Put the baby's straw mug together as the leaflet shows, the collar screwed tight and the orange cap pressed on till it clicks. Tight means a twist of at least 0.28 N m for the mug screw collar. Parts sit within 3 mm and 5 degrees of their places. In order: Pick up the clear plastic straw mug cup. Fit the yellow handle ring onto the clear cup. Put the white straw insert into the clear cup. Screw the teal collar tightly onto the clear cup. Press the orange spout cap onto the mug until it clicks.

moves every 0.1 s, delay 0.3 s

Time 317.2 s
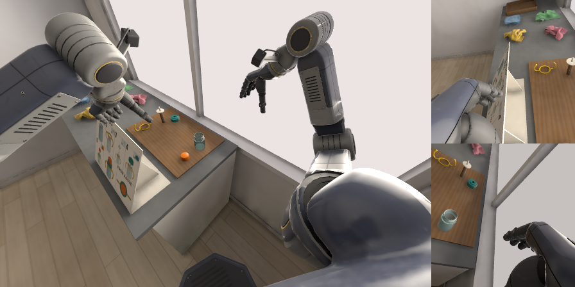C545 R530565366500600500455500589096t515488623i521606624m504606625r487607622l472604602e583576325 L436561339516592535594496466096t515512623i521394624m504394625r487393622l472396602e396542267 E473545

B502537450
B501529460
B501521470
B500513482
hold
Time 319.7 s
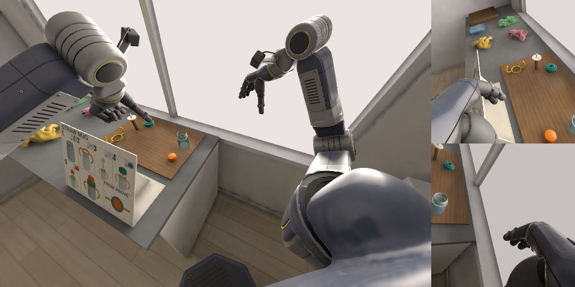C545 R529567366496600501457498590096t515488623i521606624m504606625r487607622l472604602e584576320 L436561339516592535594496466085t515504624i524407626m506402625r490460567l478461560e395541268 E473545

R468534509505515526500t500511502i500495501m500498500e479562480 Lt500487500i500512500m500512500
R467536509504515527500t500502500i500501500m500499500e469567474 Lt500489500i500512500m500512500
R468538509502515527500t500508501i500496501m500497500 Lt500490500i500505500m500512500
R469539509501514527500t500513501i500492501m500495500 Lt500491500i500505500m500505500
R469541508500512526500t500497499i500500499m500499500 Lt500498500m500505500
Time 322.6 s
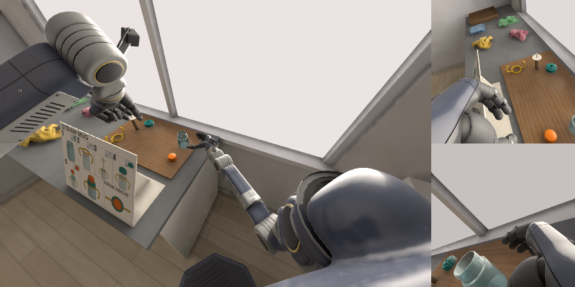C545 R469635388410524536537500593087t515496624i521598625m504599625r488599622l472599605e544634278 L436561339516592535594496466028t515474624i524432625m506431625r490460566l478461559e395540268 E473545

R480505508
R475506510t500504500i500496500m500495500r500495500
R475506509t500504500i500499500m500499500r500497500l501496502
R478505507t500511500i500496500m500497500 L500499498
R486503504t499500500i500499500m500499500
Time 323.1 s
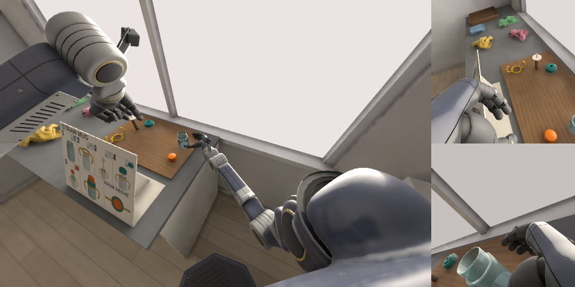C545 R462637391410524535537500593077t515501624i521593626m504594625r488594622l472597606e540633282 L436561339516592535594496466028t515474624i524432625m506431625r490460566l478461559e395540268 E473545

R492501502t500503500i500497500m500496500r500496500l500498501
R497500501t500508500i500490500m500489500r500488500l500491502
R499500500t500511500i500489500m500488500r500488500l500489502
Rt500511500i500489500m500488500r500488500l500489501
Rt500499500i500501500m500500499r500500499
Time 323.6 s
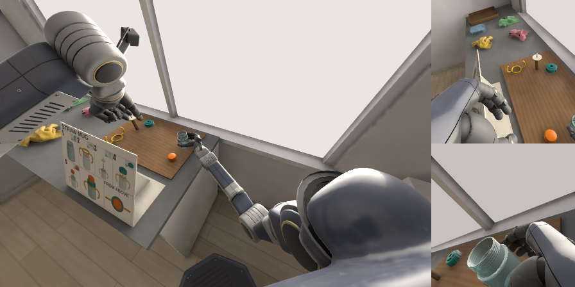C545 R453639395410524535537501593068t515507624i521590626m504590625r488590622l473593608e532632286 L436561338516592535594496466028t515474624i524432625m506431625r490460566l478461559e395540268 E473545

Rt500509499i500498499m500500499r500499500
R501498499t501519497i500494499m500499499r500499500
R501495499t501525496i500489499m500495500
R500490499t501522496m500494499
R500478499t501523496i500486499m500491499r500496499l500498500e504498506
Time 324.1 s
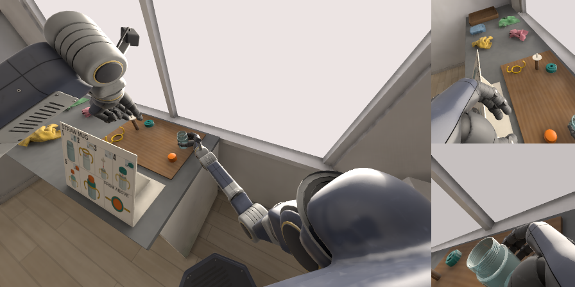C545 R453639395410524536537500593055t515512624i521583625m504583625r487582622l473580609e531632286 L436561338516592535594496466028t515474624i524432625m506431625r490460566l478461559e395540268 E473545

R500468499i500485499e505497509
R501469499m500491499e503497509
R500476499e501497507
R500485500e500498505
Re500499503
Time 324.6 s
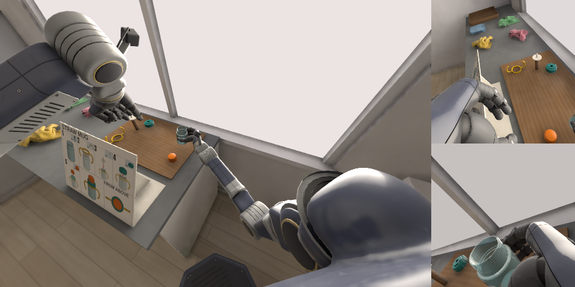C545 R453629395410524536537500593053t515514624i521583625m504583625r487581621l473578609e533631288 L436561338516592535594496466028t515474624i524432625m506431625r490460566l478461559e395540268 E473545

hold
hold
R501492499
R501483499
R500471499
R500461499
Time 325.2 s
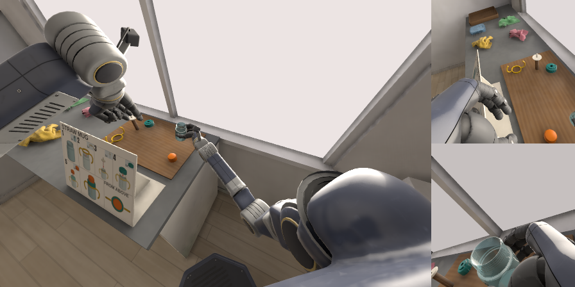C545 R453624395410524536537500593053t515514624i521582626m504583625r487580621l473578609e533631290 L436561338516592534594496466028t515474624i524432625m506431625r490460566l478461559e395540268 E473545

R500454499
R500453499
R500452499e496488522
R501452499e496486524
R501452499e494484524
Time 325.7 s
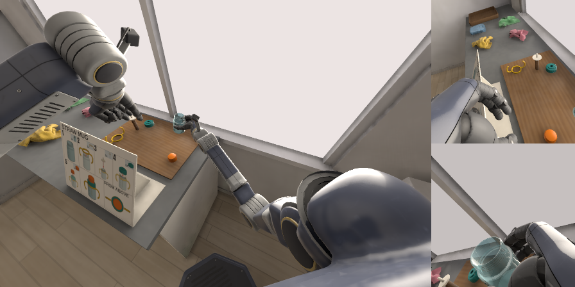C545 R453608395410524536537501593053t515514624i521582626m504583625r487580621l473578609e532628294 L436561338516592535594496466028t515474624i524432625m506431625r490460566l478461559e395540268 E473545

R500452499e492482524
R499452499e491480525
R500453499e491478525
R501454499e492476524
R501457499
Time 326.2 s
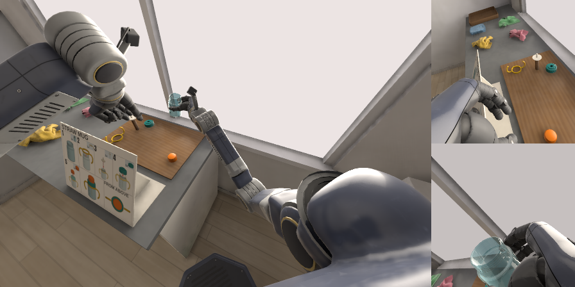C545 R453582395410524536537501593053t515514624i521582626m504583625r487580621l473578609e529621306 L436561338516592535594496466028t515474624i524432625m506431625r490460566l478461559e395540268 E473545

R500468498
R500479498
R500489499
hold
hold
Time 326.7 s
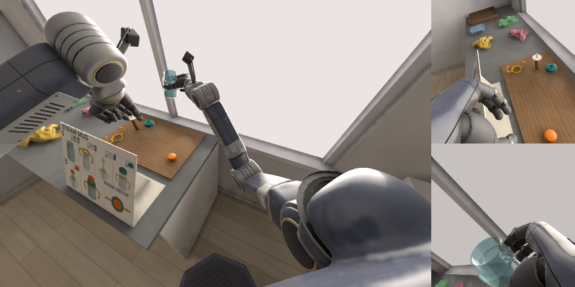C545 R453560395410524536537501593053t515514624i521582626m504583625r487580621l473578609e525609318 L436561338516592535594496466028t515474624i524432625m506431625r490460566l478461559e395540268 E473545

hold
Rt500523496i499486498m501491498r501498501 B500502498
B500505496
B499510493
B499514490
B499518486
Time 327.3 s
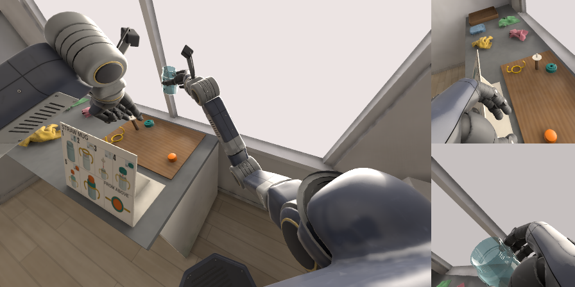C545 R453557395410524536537501593053t515514624i521582625m504583625r487580621l473578609e524608319 L436561338516592534594496466028t515474624i524432625m506431625r490460566l478461559e395540267 E473545

B499522483
B499526481
B499530478
B498533475
B498537472
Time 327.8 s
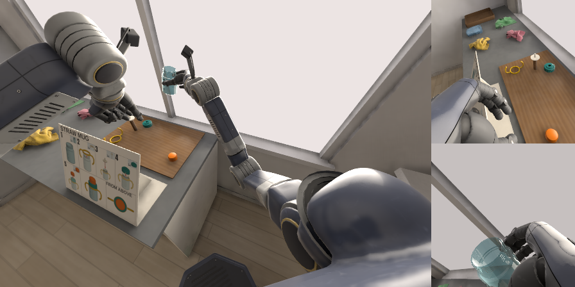C545 R453557395410524536537501593053t514514624i521582625m504582625r488580622l473578609e524608319 L436561338516592534594496466028t515474624i524432625m506431625r490460566l478461559e395540267 E473545

B498540470
B498544467
B498547465
B499550462
Rt502524496r500497499 B499553460
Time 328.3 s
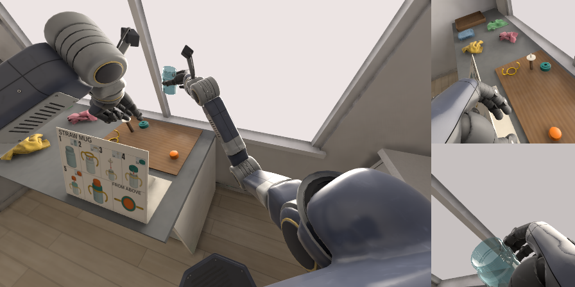C545 R453557395410524536537501593053t514514624i521582625m504582625r488580622l473578609e524608319 L436561338516592534594496466028t515474624i524432625m506431625r490460566l478461559e395540268 E473545

B498556458
B498559456
B498561454
B499563452
B499565451
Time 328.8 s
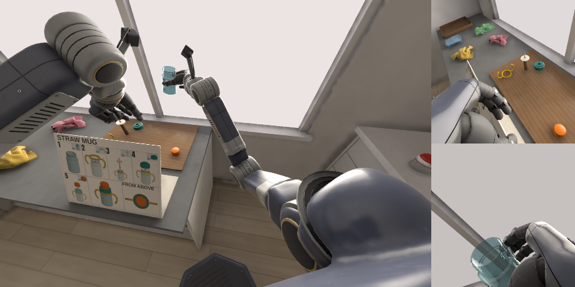C545 R453557395410524536537501593053t515514624i521582625m504582625r488579621l473578609e524608319 L436561338516592534594496466028t515474624i524432625m506431625r490460566l478461559e395540267 E473545

B499567449
B498569448
B498571447
B498572446
B499573445
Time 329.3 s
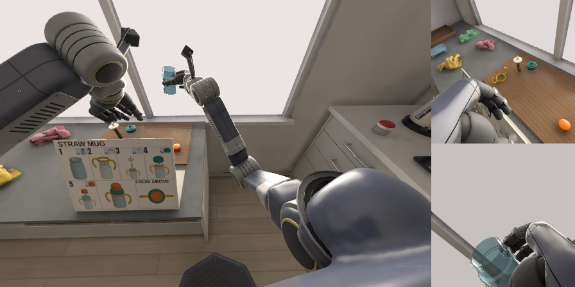C545 R453557395410524536537501593053t515514624i521582625m504582625r488579621l473578609e524608319 L436561338516592534594496466028t515474624i524432625m506431625r490460566l478461559e395540268 E473545

B499574445
B499574444
B499574444
B499575444
B498575443
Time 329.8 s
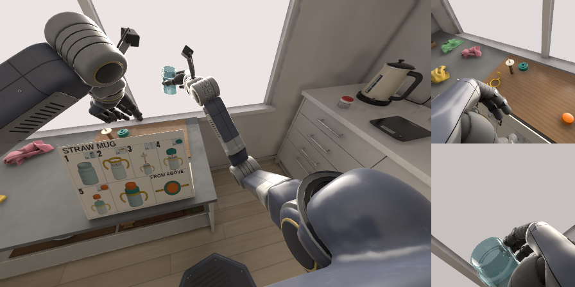C545 R453557395410524536537500593053t515514624i521582625m504582625r488579621l473578609e524608319 L436561338516592535594496466028t515474624i524432625m506431625r490460566l478461559e395540268 E473545

B498575443
B499574444
B499573445
B499573446
B499572446
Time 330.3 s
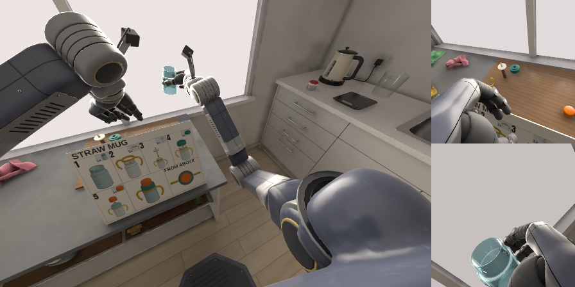C545 R453557395410524536537500593053t515514624i521582625m504582625r488579621l473578609e524608319 L436561338516592535594496466028t515474624i524432625m506431625r490460566l478461559e395540268 E473545

B499570447
B498568449
B498567450
B498565451
B498562453
